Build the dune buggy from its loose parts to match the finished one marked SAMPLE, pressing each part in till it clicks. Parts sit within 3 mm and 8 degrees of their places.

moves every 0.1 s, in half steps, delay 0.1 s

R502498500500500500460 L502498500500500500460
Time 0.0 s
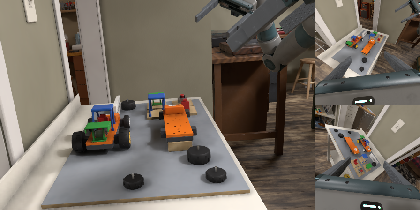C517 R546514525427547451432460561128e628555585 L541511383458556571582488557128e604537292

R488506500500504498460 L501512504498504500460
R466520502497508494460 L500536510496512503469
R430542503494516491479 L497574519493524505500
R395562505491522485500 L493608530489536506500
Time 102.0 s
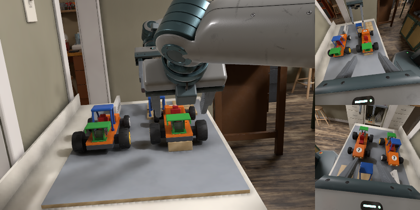C517 R494558491501563422400500498072e571500576 L508548402500564577600500501082e581505305

R504540499502500500500e489506492
R504548499e486510490
R504542499e488516490
R502524500e491510493
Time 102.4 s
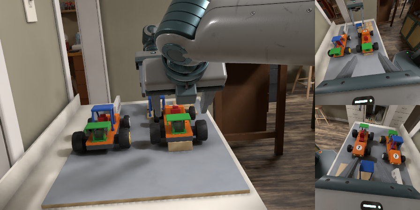C517 R494564492502563423400500498072e569501576 L508548402500564577600500501082e581504305

hold
hold
hold
hold
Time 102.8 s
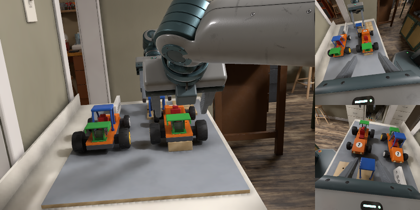C517 R494567492502563423400500498072e569501575 L508548402500564577600500501082e581504305

R502498498500500500460
R502498498500500500460
R502498498500500500460
R504498497500500500490
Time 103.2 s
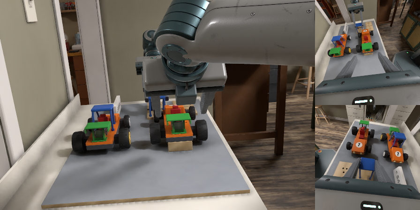C517 R494567492502563423400500498055e569501575 L508548402500564577600500501082e581504305

R504498497500500500490
R504498497500500500490
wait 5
R502474500
R502448500
R502406498
R503378495
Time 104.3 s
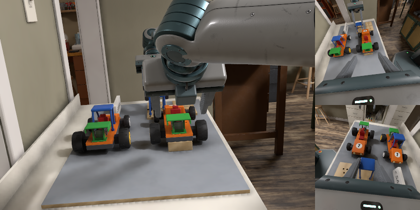C517 R494562492502563423400500498055e570499576 L507548402500564577600500501082e581504305

R507364481e504450499
R514372459
R523410419500500500500
R536452383
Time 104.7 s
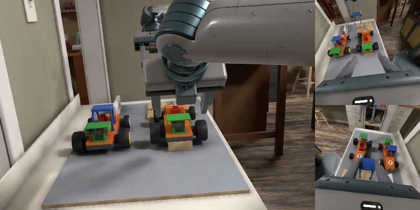C517 R494543489501563423400500498055e571493577 L508548402500564577600500501082e581505305

R542482357
R545494351500502500500e459478462
R545500353e452478453
R543508363e451476449
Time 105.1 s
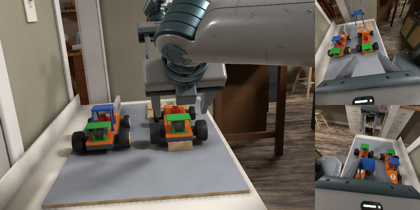C517 R500537468501564423400500498055e567489572 L507548402500564577600500501082e581504305

R533526393
R523544429
R513560466
R508566487
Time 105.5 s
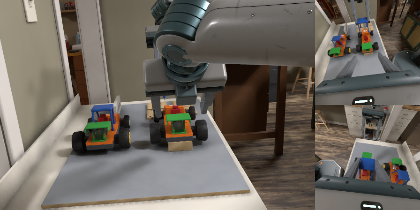C517 R507542447501564423400500499055e559487564 L508548402500564577600500501082e581504305

R503564495
R502556498
R502538500
hold
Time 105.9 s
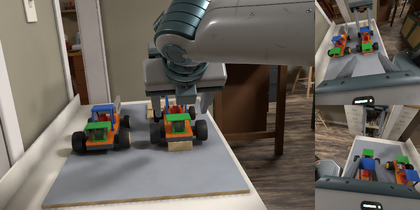C517 R507552446501564423400500499055e558492564 L508548402500564577600500501082e581504305

hold
hold
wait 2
R502500498
R502504498
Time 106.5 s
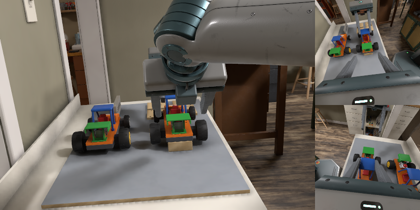C517 R507555446501564423400500499055e558493564 L508548402500564577600500501082e581504305

R502508498
R502510498
R502510500
R502510500
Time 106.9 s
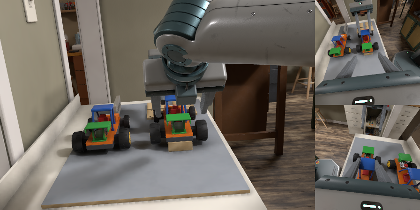C517 R507556446501564423400500499055e557494564 L508548402500564577600500501082e581504305

R502510500
R502510500
R502514500
R502518500
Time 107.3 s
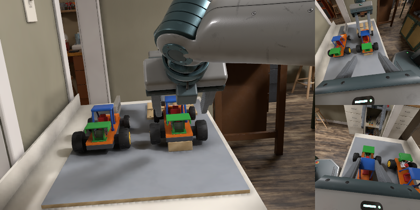C517 R507557446501563423400500499055e557495564 L508548402500564577600500501082e581504305

R502522500
R502526500
hold
hold
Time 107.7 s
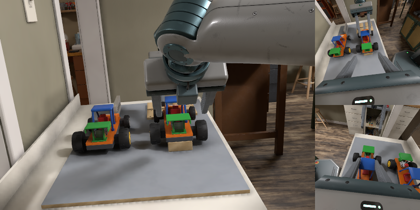C517 R507557446501563422400500499055e557495564 L508548402500564577600500501082e580505305

R504512499e492494491
R504502499
R504500499
R504498499502500500512
